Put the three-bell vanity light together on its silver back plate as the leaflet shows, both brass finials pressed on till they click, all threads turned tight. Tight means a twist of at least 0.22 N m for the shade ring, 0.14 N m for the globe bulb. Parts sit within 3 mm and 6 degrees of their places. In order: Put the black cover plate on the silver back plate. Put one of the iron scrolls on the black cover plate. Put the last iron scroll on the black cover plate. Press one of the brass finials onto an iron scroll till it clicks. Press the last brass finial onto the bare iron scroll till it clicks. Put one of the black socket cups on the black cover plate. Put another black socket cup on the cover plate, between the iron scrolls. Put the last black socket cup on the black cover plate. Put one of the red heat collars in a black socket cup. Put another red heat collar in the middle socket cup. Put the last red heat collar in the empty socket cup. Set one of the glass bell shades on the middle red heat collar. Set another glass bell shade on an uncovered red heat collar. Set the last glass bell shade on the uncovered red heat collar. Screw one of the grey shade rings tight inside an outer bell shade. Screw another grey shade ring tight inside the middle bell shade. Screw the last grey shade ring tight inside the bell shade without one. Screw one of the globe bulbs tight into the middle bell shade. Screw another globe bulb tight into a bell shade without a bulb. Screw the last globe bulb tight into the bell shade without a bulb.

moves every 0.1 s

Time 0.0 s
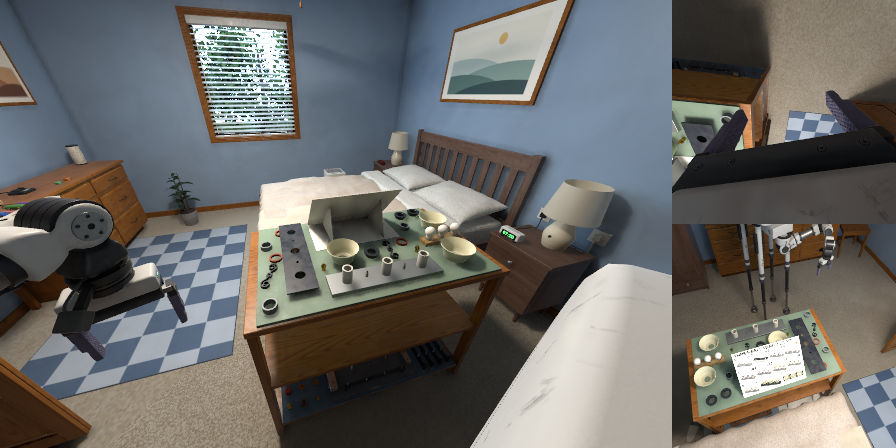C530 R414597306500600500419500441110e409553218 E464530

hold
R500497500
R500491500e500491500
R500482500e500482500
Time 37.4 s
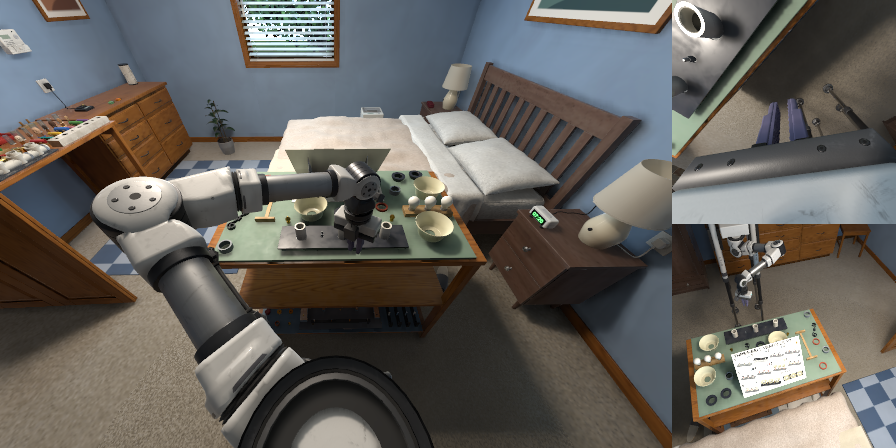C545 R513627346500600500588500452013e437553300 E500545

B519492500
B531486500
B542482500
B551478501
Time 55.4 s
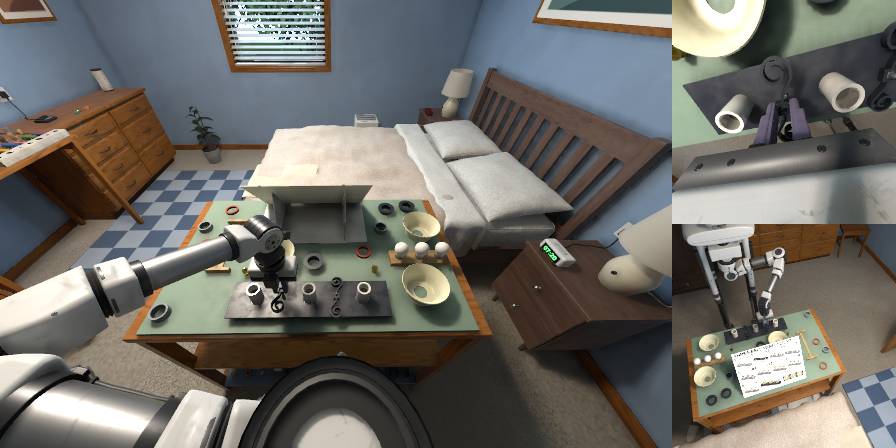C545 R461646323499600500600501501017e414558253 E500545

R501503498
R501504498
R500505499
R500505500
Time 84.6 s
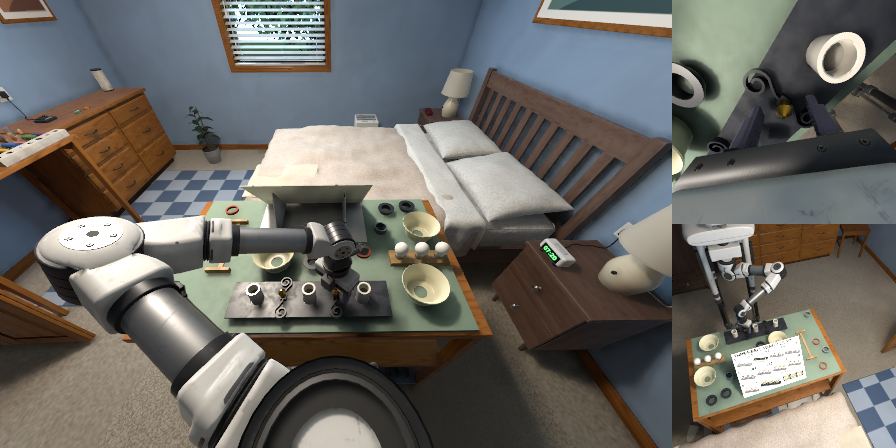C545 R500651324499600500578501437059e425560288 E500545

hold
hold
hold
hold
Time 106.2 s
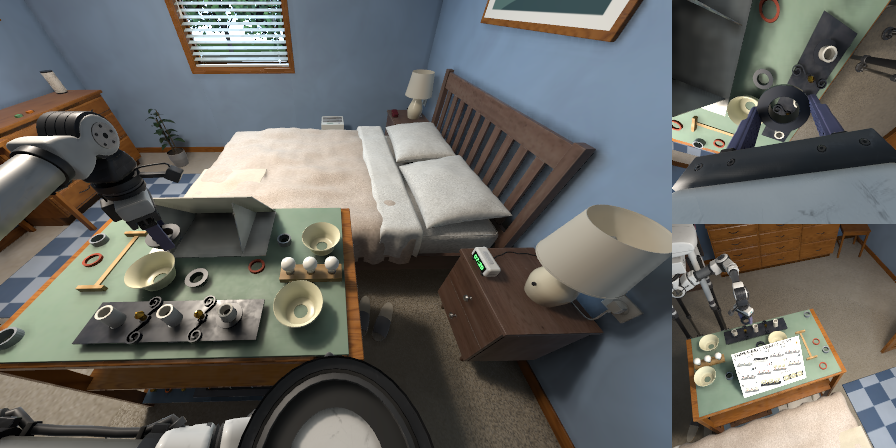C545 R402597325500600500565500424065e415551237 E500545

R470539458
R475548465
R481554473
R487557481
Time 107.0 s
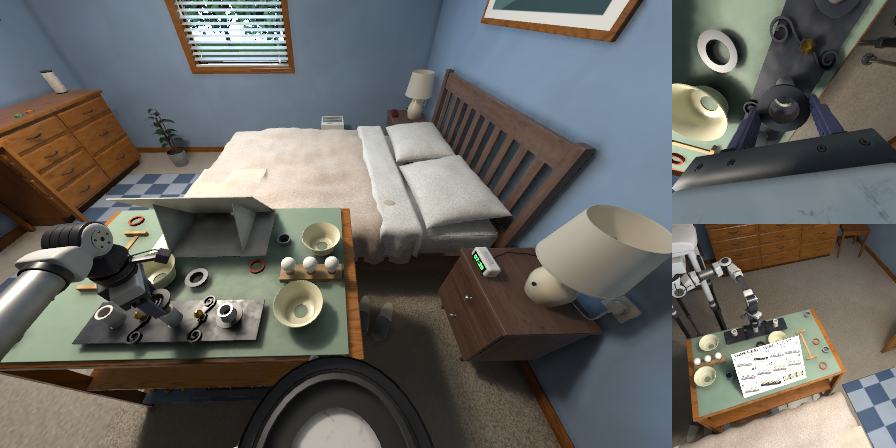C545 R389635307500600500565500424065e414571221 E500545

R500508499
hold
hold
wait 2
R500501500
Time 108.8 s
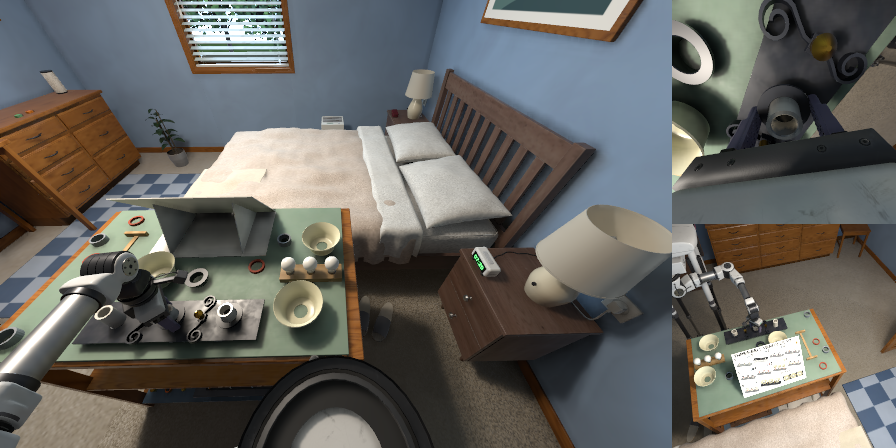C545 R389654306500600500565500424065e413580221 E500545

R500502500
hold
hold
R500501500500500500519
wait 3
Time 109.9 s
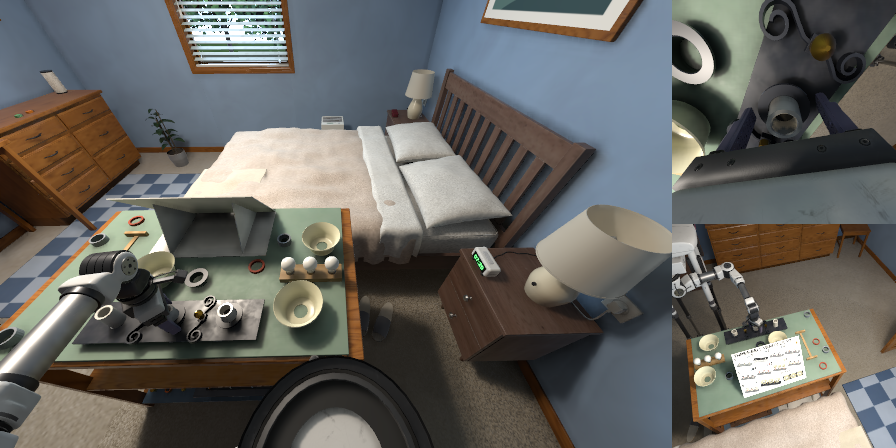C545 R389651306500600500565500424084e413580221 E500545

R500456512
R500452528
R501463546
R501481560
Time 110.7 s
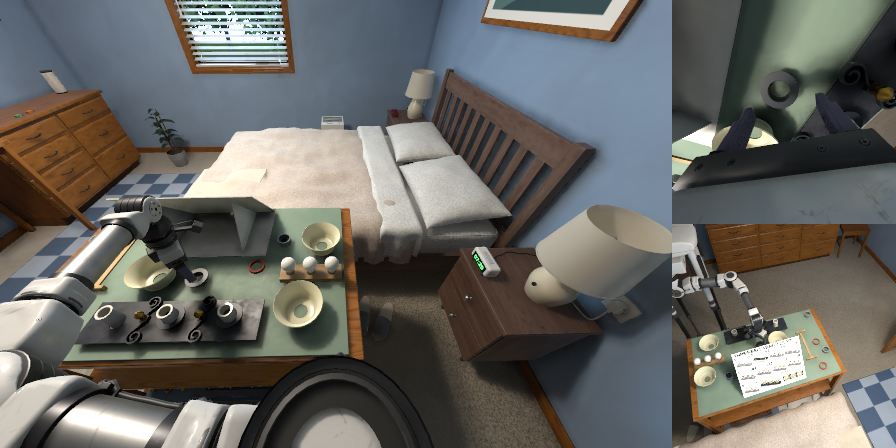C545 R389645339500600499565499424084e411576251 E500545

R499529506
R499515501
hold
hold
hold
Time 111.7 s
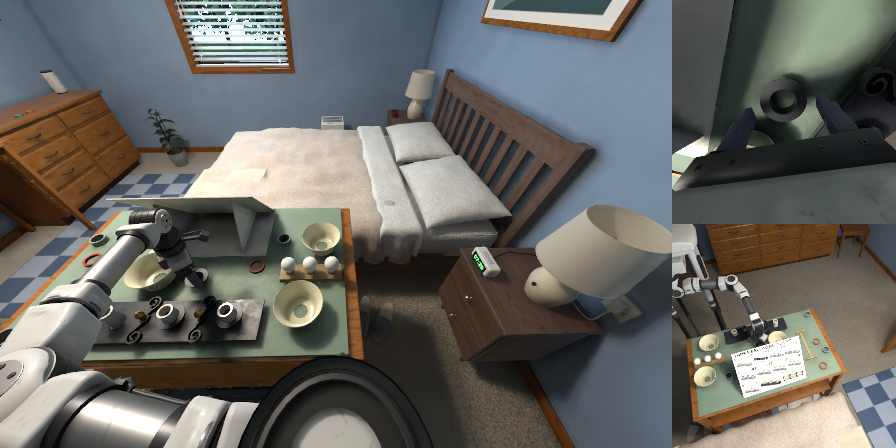C545 R388655339500600500565500424084e411582254 E500545

R500516500
R500510500
hold
hold
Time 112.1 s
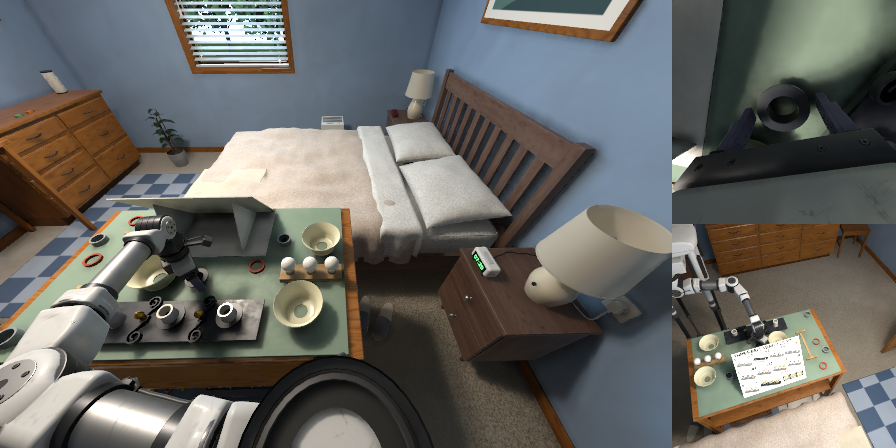C545 R389660339500600500565500424084e412584254 E500545

hold
R500500500500500500460
R500500500500500500460
R500500500500500500460
hold
R500500500500500500460
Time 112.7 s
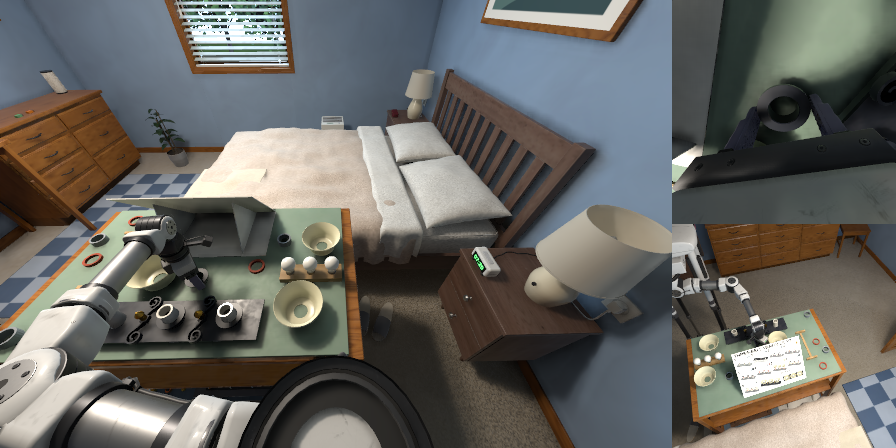C545 R388660340500600500565500424067e412584254 E500545

R500500500500500500490
R500497500500500500490
R499480499500500500490
R497460498
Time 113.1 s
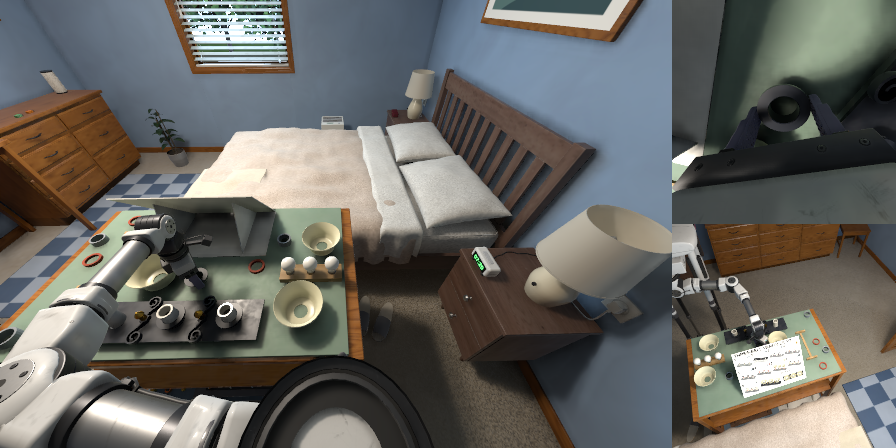C545 R388657339500600500565500424067e412583254 E500545

R490444492
R483441484
R470449473500500499500
R461463465
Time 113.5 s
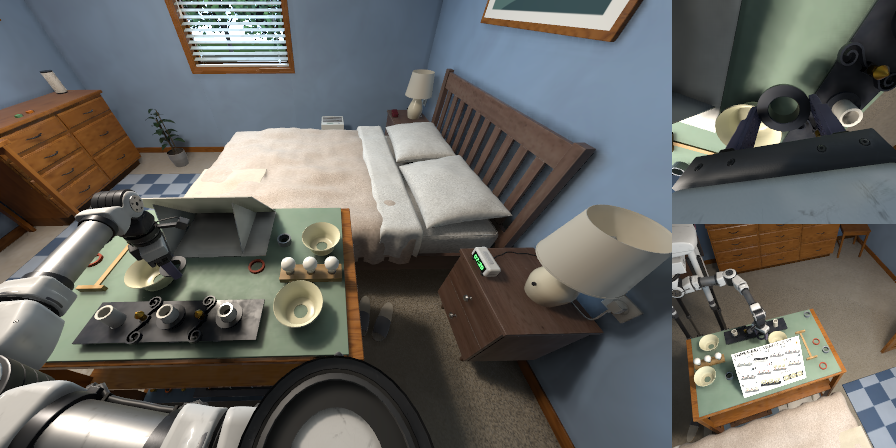C545 R382635333500600500565500424067e411572249 E500545

R453479458
R450492456
R448502455
R451509457
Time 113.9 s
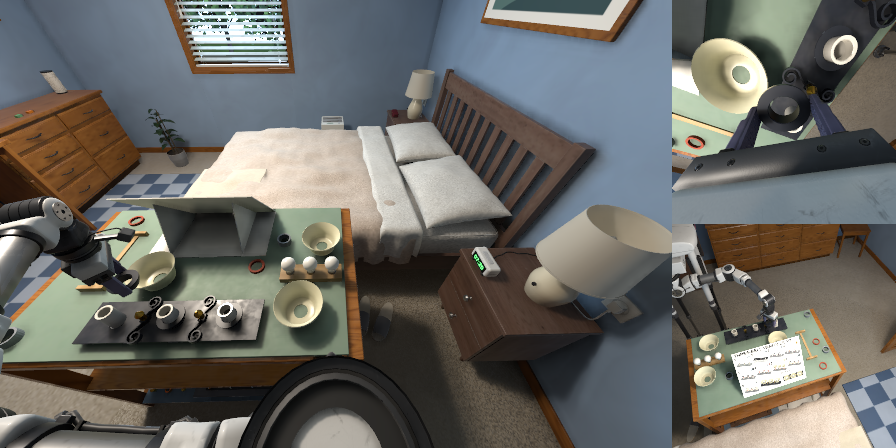C545 R362630316501600500565500424067e411570241 E500545

R462517466
R475521478
R488516490
R496506496
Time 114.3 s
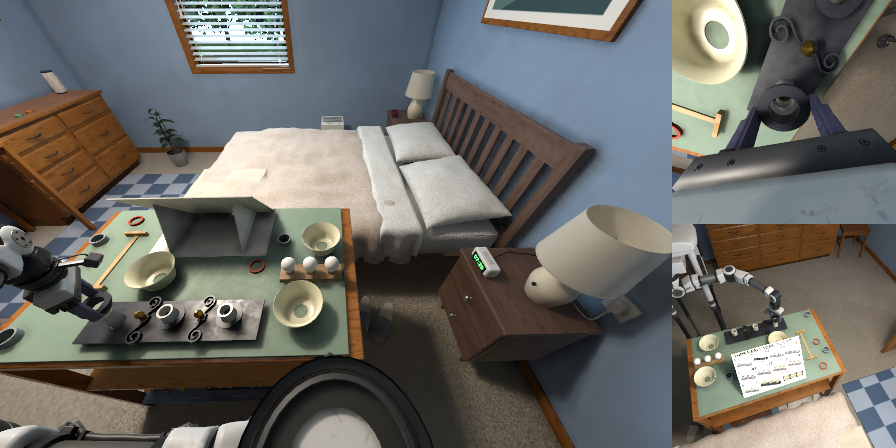C545 R351636305501600500565500424067e411574239 E500545

hold
hold
R500501500
R500503500
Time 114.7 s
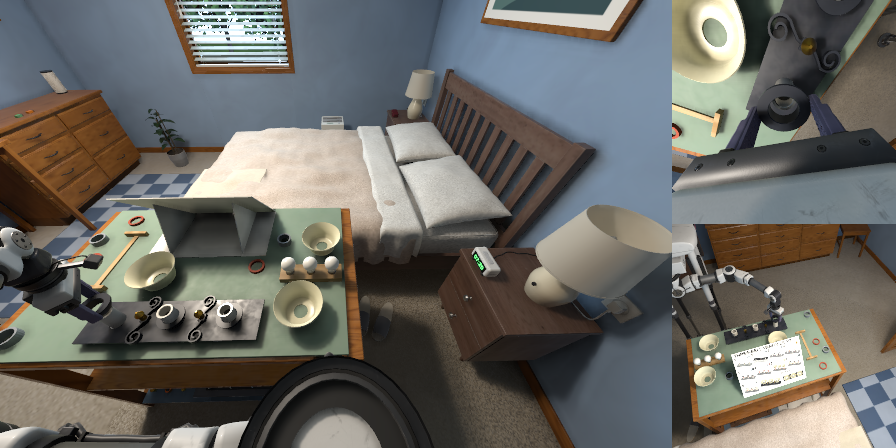C545 R351637305500600500565500424067e411574238 E500545

R500507500
R500509500
R500511500
R500511500
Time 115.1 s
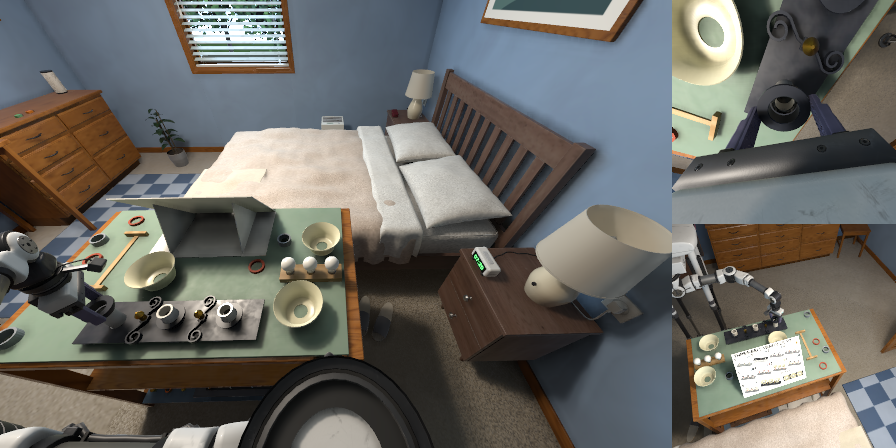C545 R351640305501600500565500424067e411576239 E500545

R500516500
R500521500
R501524500
R500522500
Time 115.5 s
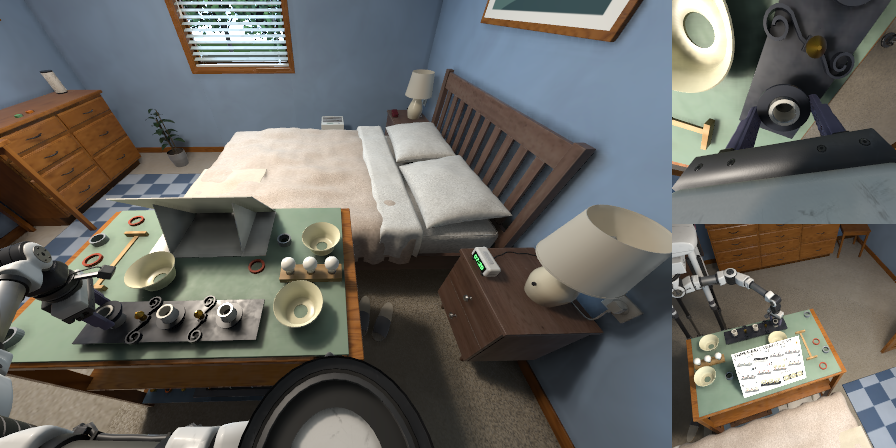C545 R351648305501600500565500424067e411580239 E500545

R500517500
R500511500
R500505500
hold
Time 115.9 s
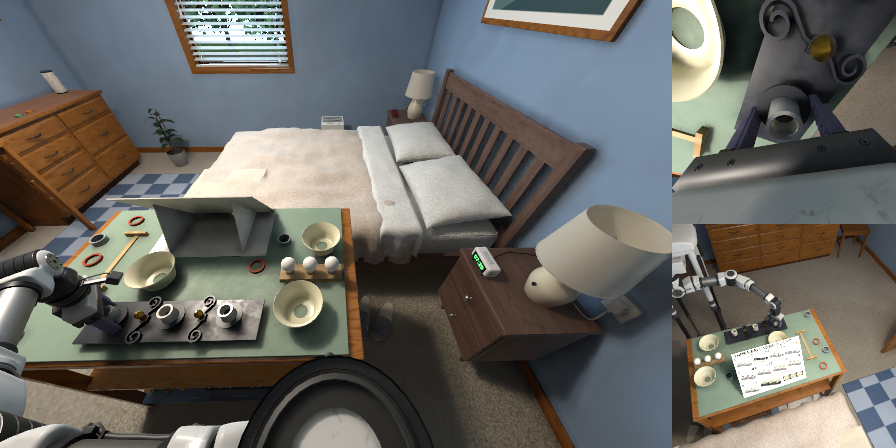C545 R351653305500600500565500424067e411582239 E500545

hold
hold
R500500500500500500510
R500500500500500500509
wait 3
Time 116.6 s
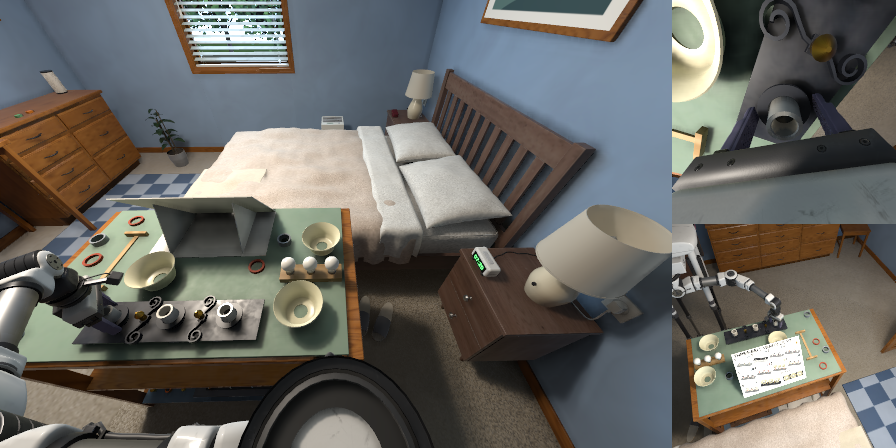C545 R351653305500600500565500424076e411583239 E500545

hold
R500494500
R500483500
R500472499
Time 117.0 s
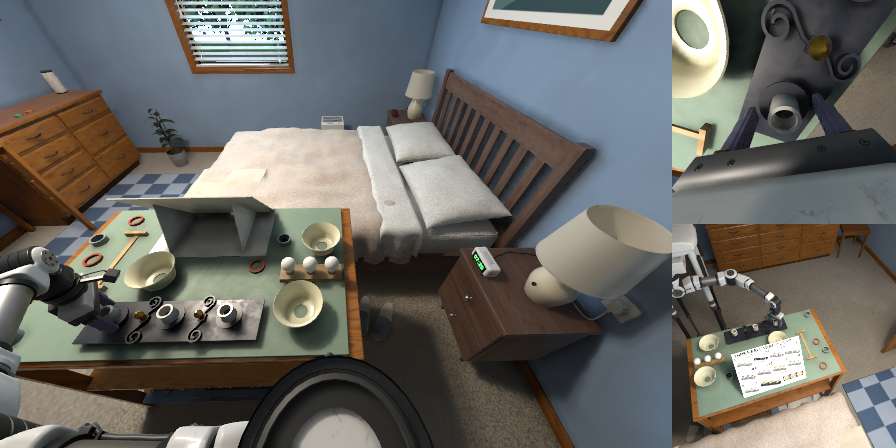C545 R351649305500600500565500424076e411581239 E500545

R500465499
R500467500
R500473501
R500484500500500500500
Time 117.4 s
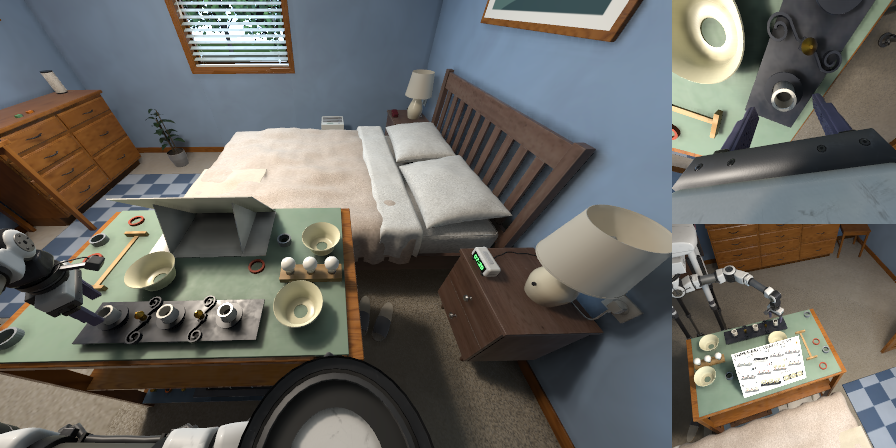C545 R351637305500600500565500424076e411575238 E500545

hold
R500499500
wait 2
B500501500
B500503500
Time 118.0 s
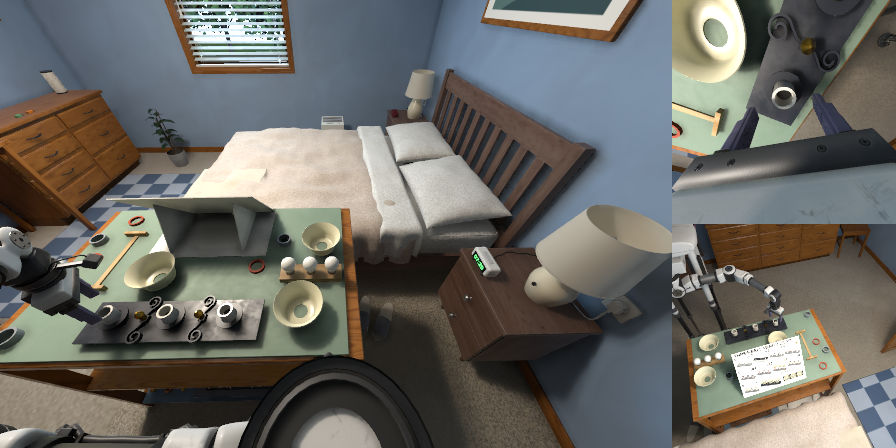C545 R351636305500600500565500424076e411574238 E500545

B500506500
B500509500
B500512500
B500515500
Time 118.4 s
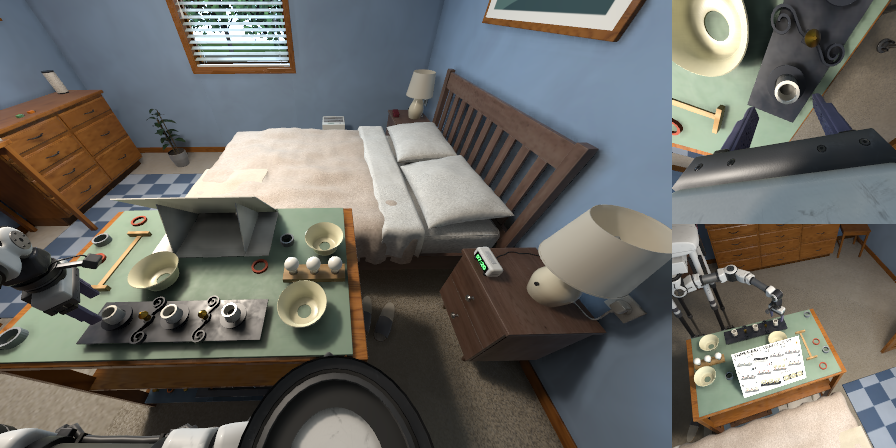C545 R351636305500600500565500424076e411574238 E500545

B500518499
B500520499
B501523500
B501526500
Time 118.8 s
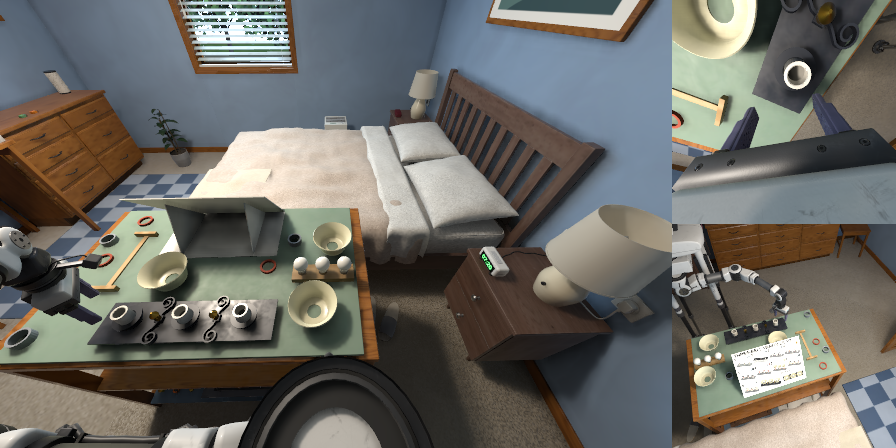C545 R351636305500600500565500424076e411574238 E500545

B500529500
B500531499
B500534499
B501536499
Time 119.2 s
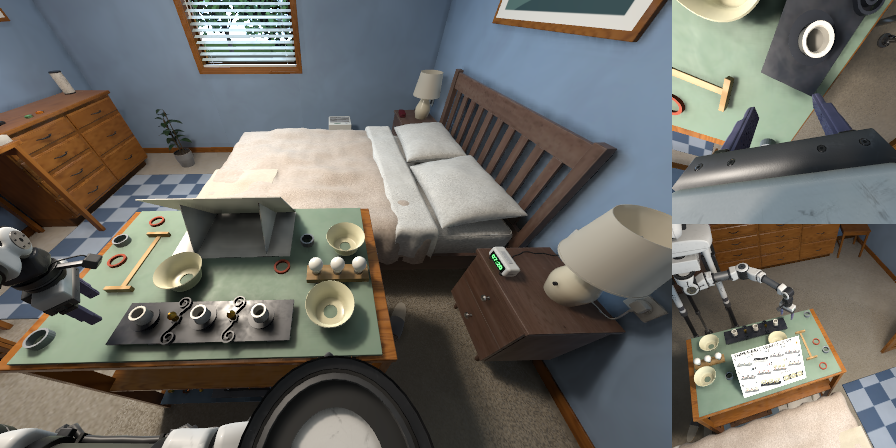C545 R351636305500600500565500424076e411574238 E500545

B501538500
B501539500
B500541499
B500543499
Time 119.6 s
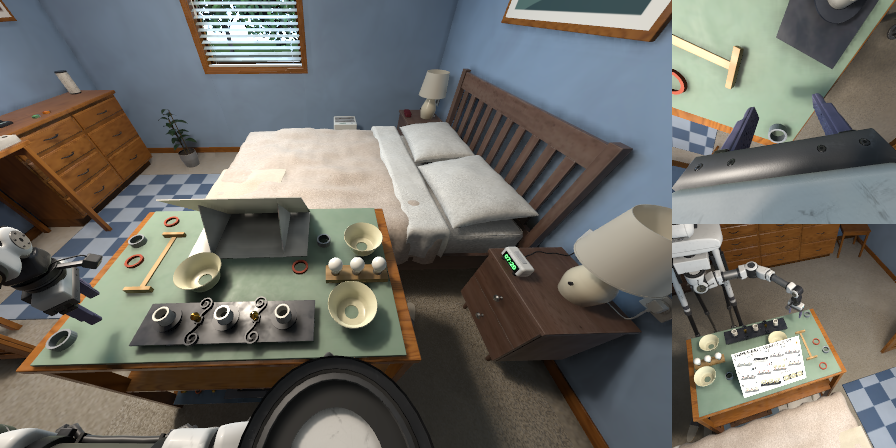C545 R351636305500600500565500424076e411574238 E500545

B500545499
B501546499
B501546499
B501547499
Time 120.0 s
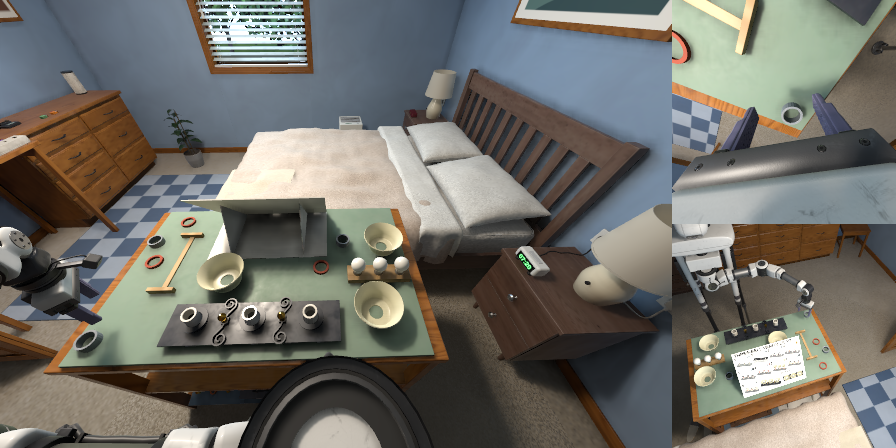C545 R351636305500600500565500424076e411574238 E500545

B500548499
B500549499
B501549500
B501549500
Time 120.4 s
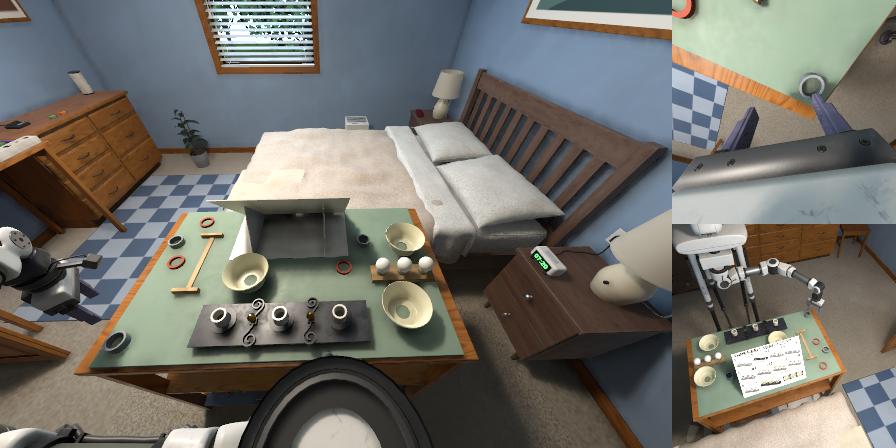C545 R351636305500600500565500424076e411574238 E500545

B501549499
B500548499
B500547499
B501547499
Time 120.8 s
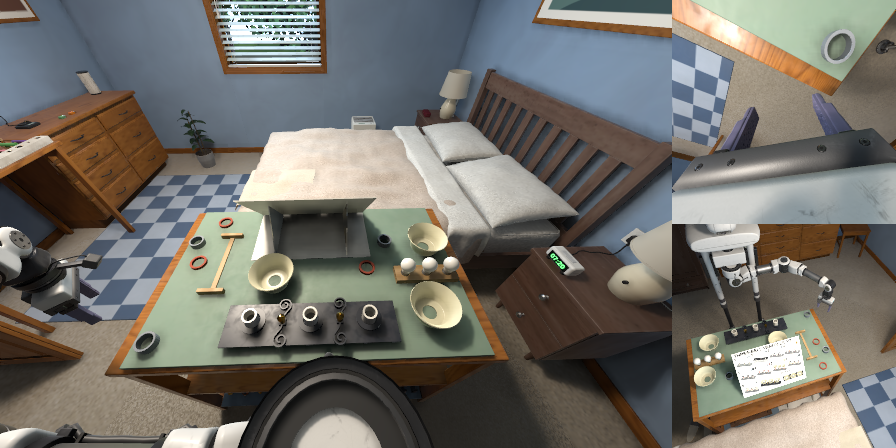C545 R351636305500600500565500424076e411574238 E500545

B501546499
B501545499
B500544499
B500542499
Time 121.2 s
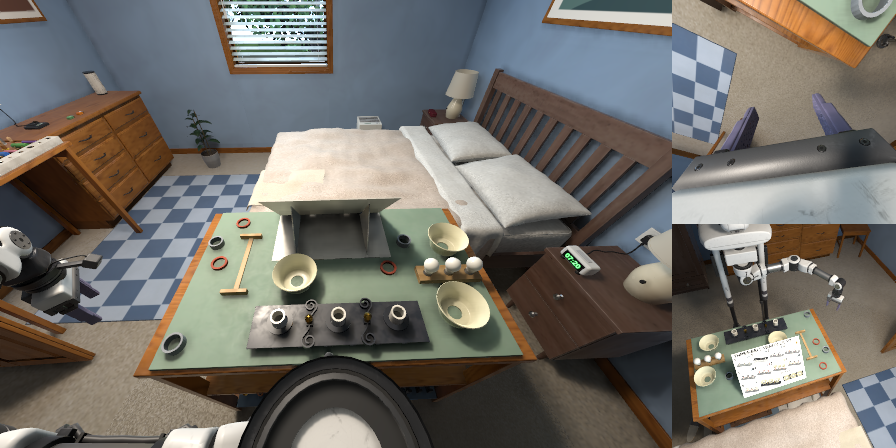C545 R351636305500600500565500424076e411574238 E500545

B500541500
B501539500
B501537499
B501534499
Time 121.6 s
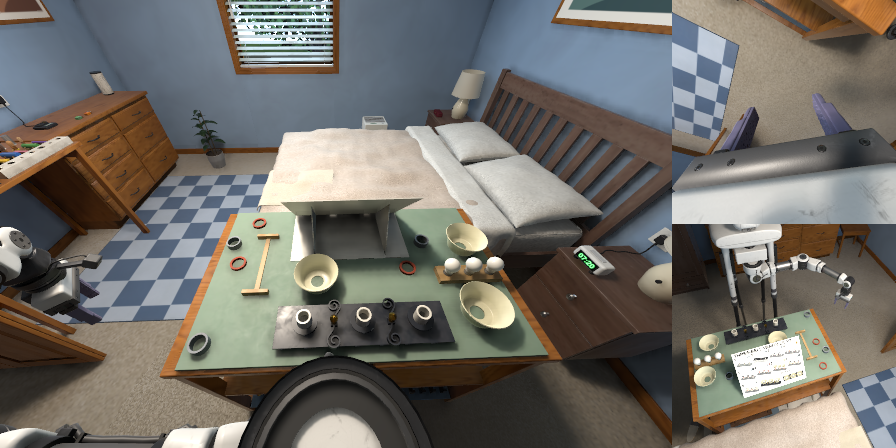C545 R351636305500600500565500424076e411574238 E500545

B500532499
B500530500
B500527500
B500525500
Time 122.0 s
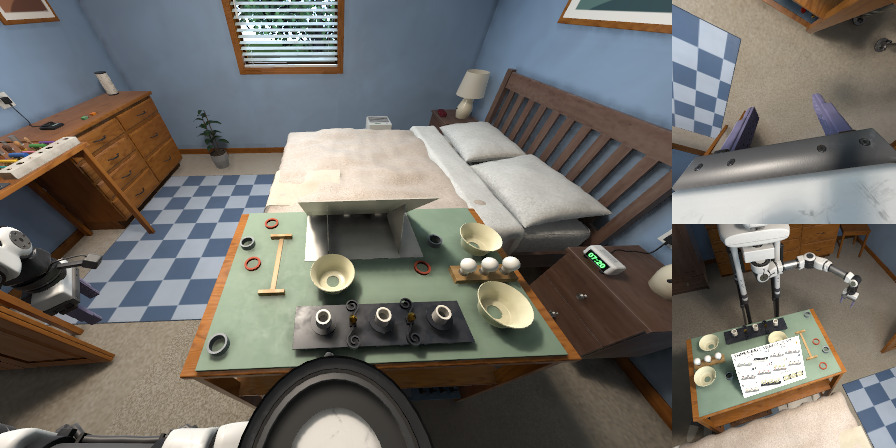C545 R351636305500600500565500424076e411574238 E500545

B500522499
B501519499
B501516500
B500513500
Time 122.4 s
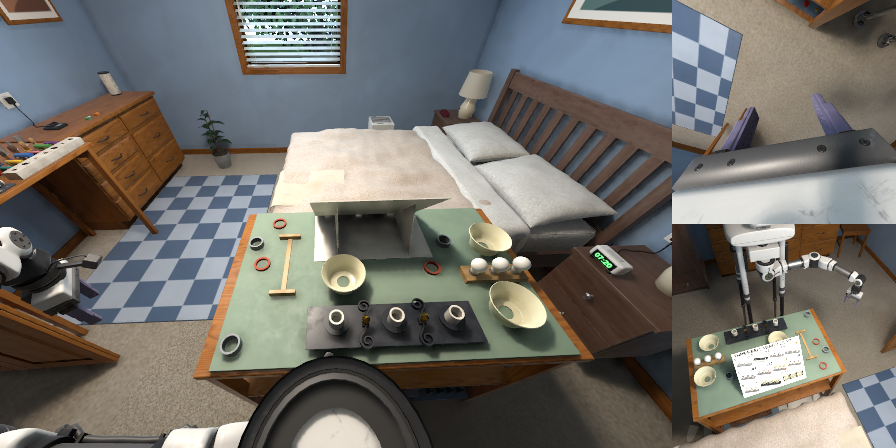C545 R351636305500600500565500424076e411574238 E500545

B500510500
B500507500
B500504500
hold
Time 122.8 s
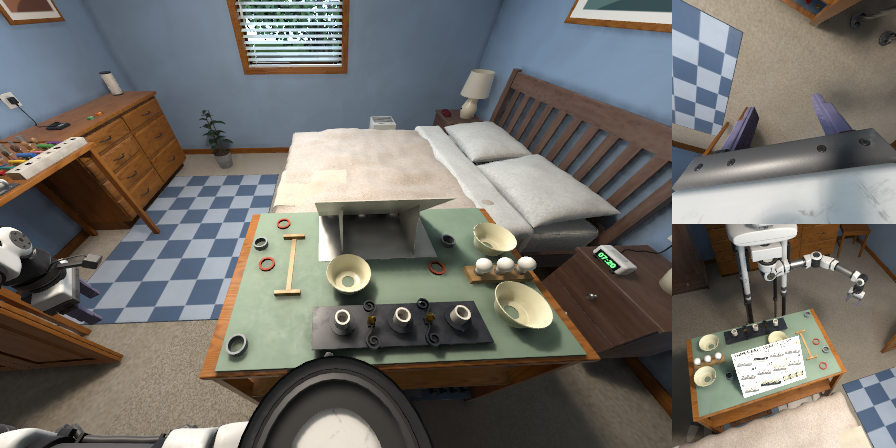C545 R351636305500600500565500424076e411574238 E500545

hold
R513500512500500500497
R526500526
R538500539
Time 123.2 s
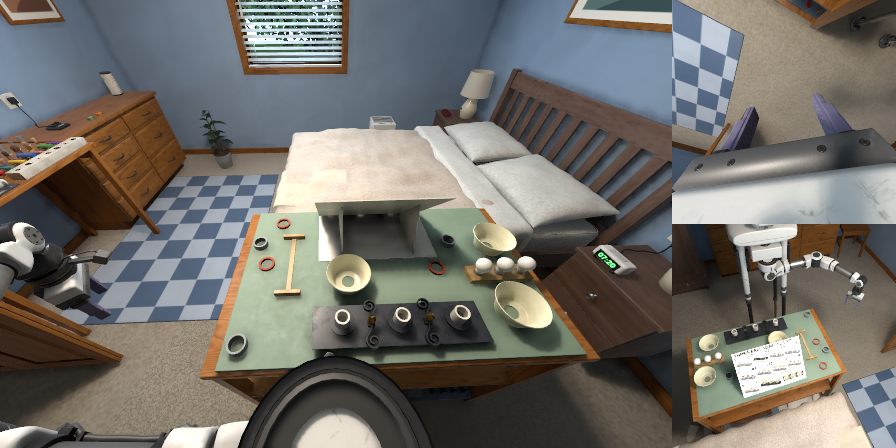C545 R355636310500600500565500424076e411573239 E500545

R543500543
R545500545
R545500545
R546500545
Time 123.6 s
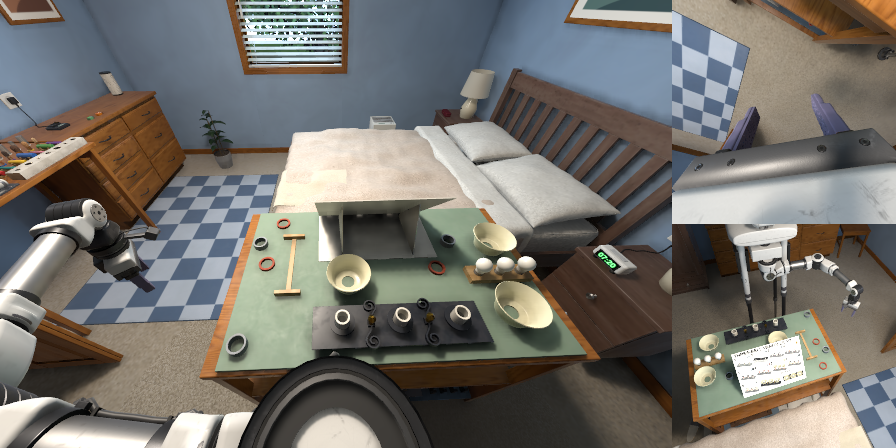C545 R373636328500600500565500424073e411572247 E500545

R546500545
R546500545
R546500545
R545500545
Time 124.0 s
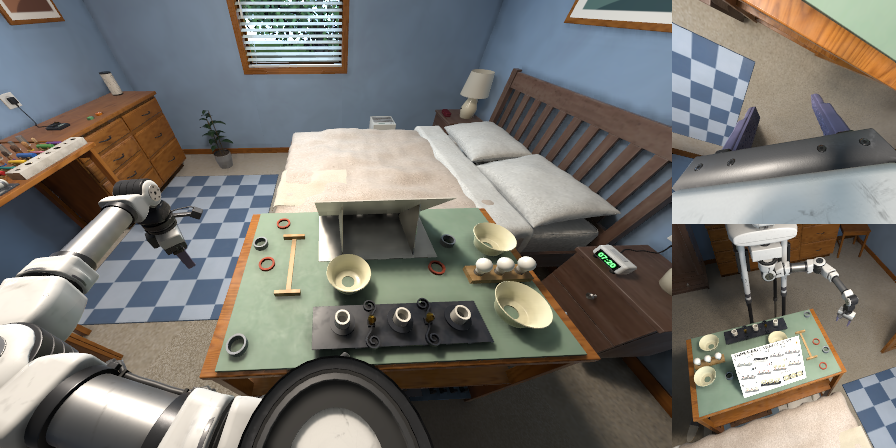C545 R391636346500600500565500424073e413572259 E500545

R545500545
R545500545
R546500546
R546501545
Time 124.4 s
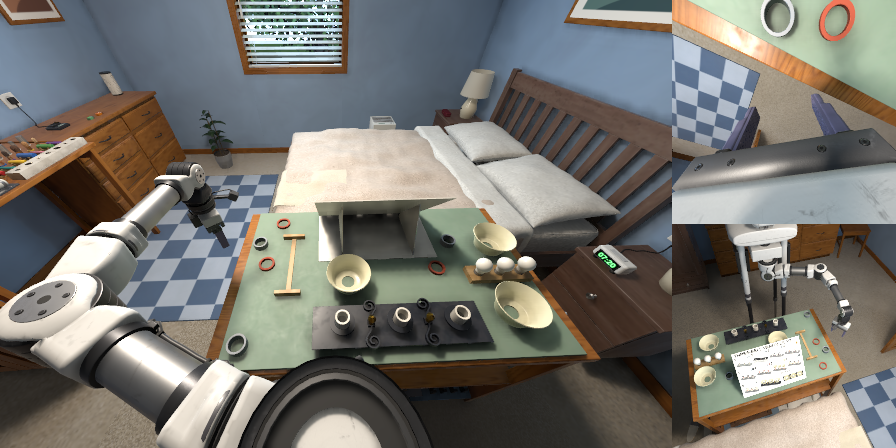C545 R409636365500600500565500424073e417572276 E500545

R546502545
R545504545
R545505545
R545509544
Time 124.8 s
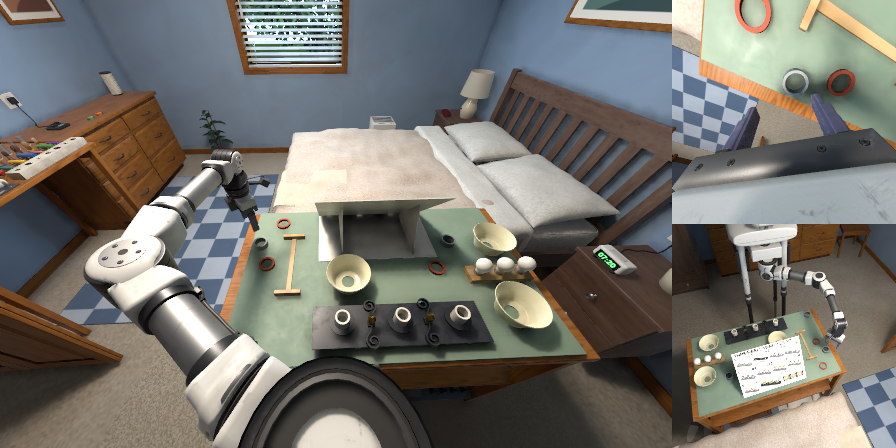C545 R428637384500600500565500424073e427573294 E500545

R544514543
R541523540
R535530535
R523532524
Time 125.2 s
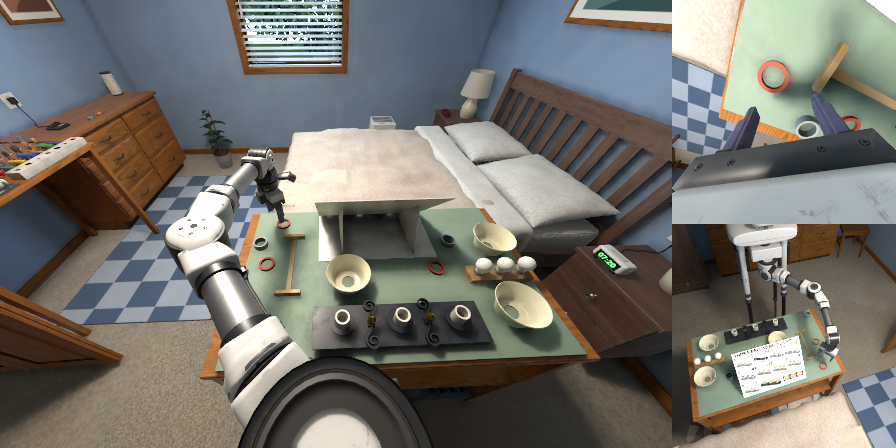C545 R444646400500600500565499424073e442579311 E500545

R511528512
R503518504
hold
hold
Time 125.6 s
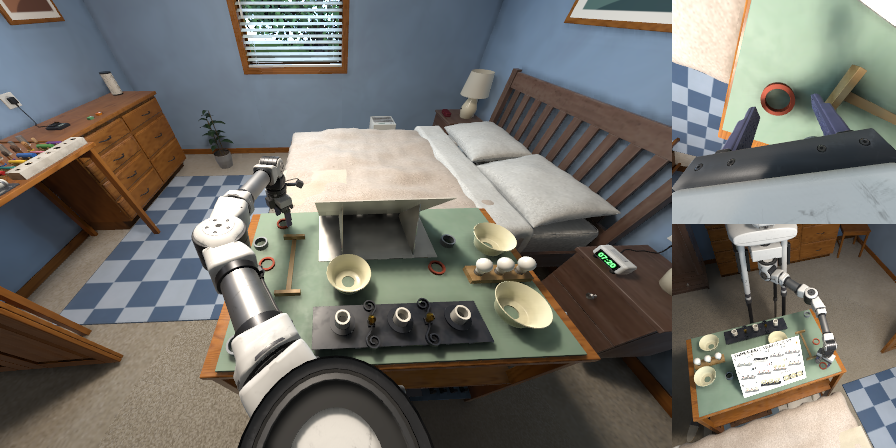C545 R447654404500600500565500424073e447583314 E500545

hold
R498502502
R496504503
R496507504
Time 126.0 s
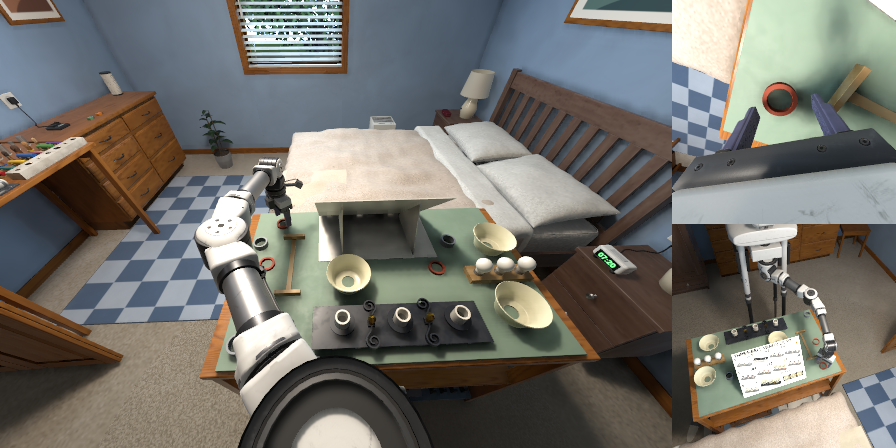C545 R446655404500600500565500424073e447584315 E500545

R497508504
R498511503
R499513501
R500512500
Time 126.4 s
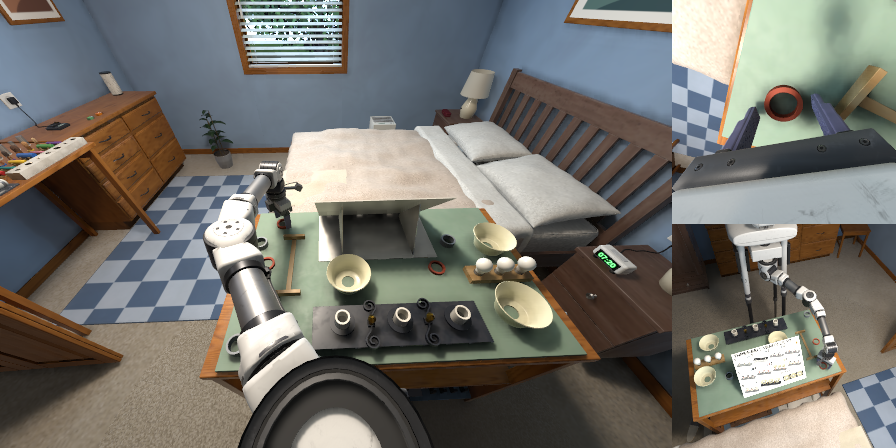C545 R445659405500600500565500424073e449586316 E500545

R500508500
R500504500
hold
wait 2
R499500500500500500460
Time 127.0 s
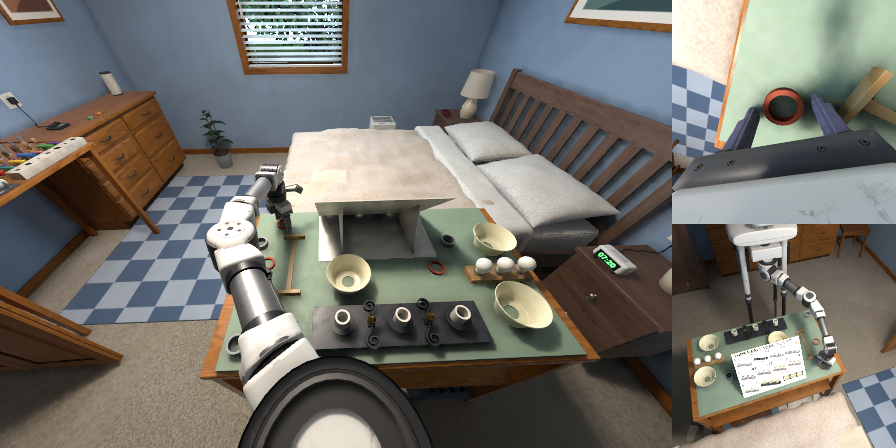C545 R446661405500600500565500424073e450588316 E500545

R500500500500500500460
R500500500500500500460
R500500500500500500460
R500500500499500500460
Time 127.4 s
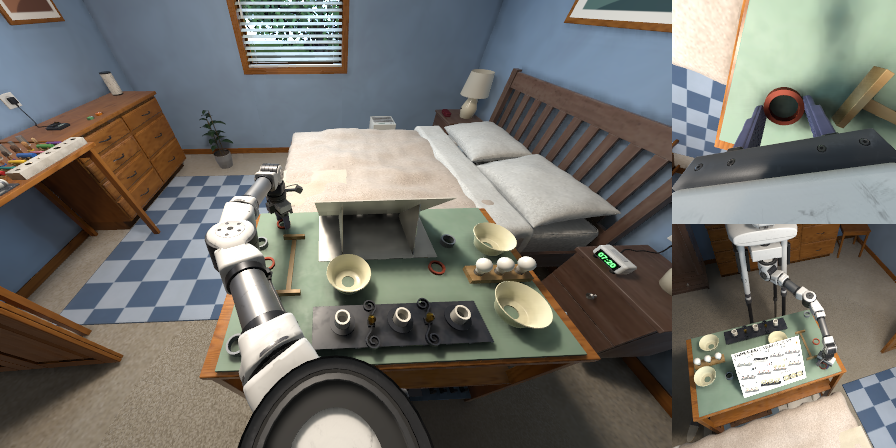C545 R445661405500600500565500424053e450588316 E500545

R500500500500500500490
R500490500500500500490
R499473500500500500490
R500455500
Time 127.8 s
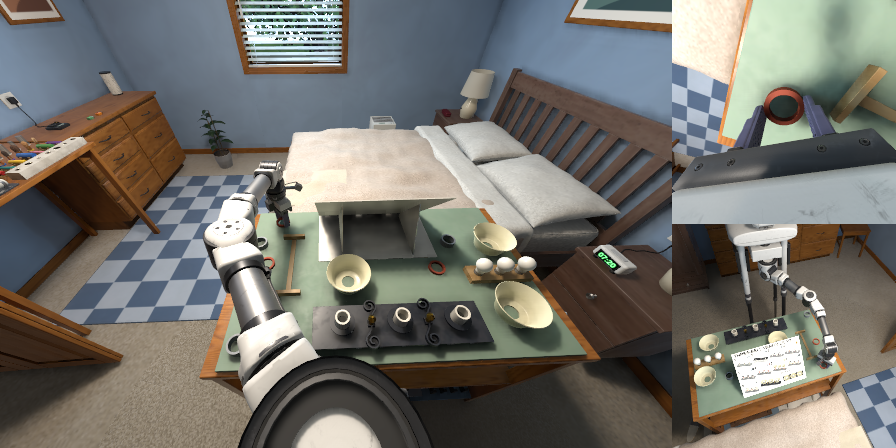C545 R445656405500600500565500424052e449585316 E500545

R501445500
R501441500
R500440500
R500440500
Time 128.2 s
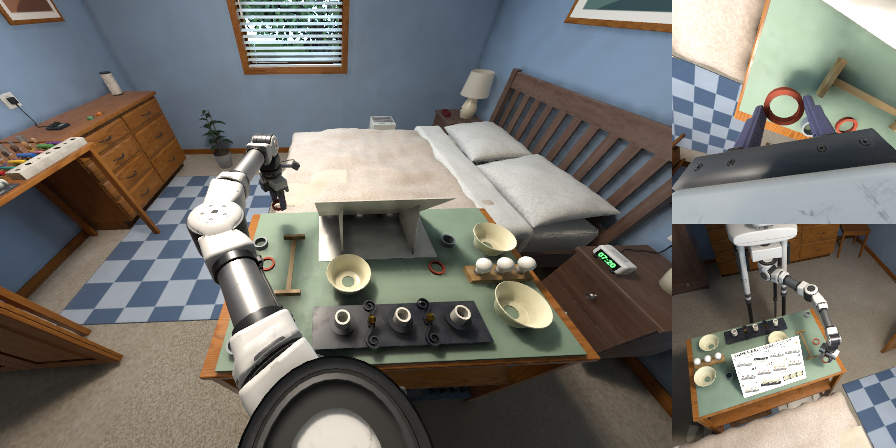C545 R445633405500600500565500424052e448573315 E500545

R500440500
R501447500
R501458500
R500473500
